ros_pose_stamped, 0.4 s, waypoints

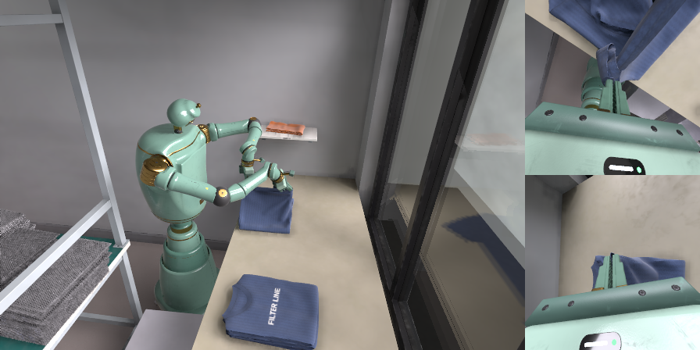R 598 161 1021, 42 54 -73, 37 -84 -41, 3. L 362 132 1025, -5 2 -100, 47 -88 -4, 3. Base. Camera 837 -1293 1877, -23 85 -47, 96 26 1
right_pose: {position: {x: 0.5977, y: 0.1610, z: 1.0209}, orientation: {x: -0.922, y: -0.126, z: -0.261, w: 0.256}}
right_gripper: {position: 0.0033}
left_pose: {position: {x: 0.3625, y: 0.1322, z: 1.0252}, orientation: {x: -0.970, y: -0.242, z: 0.024, w: 0.014}}
left_gripper: {position: 0.0027}
base: {forward: 0.0000, left: 0.0000, turn_left: 0.000}

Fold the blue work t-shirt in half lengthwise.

right_pose: {position: {x: 0.5975, y: 0.1305, z: 1.0207}, orientation: {x: -0.920, y: -0.138, z: -0.258, w: 0.261}}
right_gripper: {position: 0.0000}
left_pose: {position: {x: 0.3608, y: 0.1128, z: 1.0254}, orientation: {x: -0.975, y: -0.218, z: 0.028, w: 0.012}}
left_gripper: {position: 0.0057}
base: {forward: 0.0066, left: 0.0034, turn_left: 0.041}
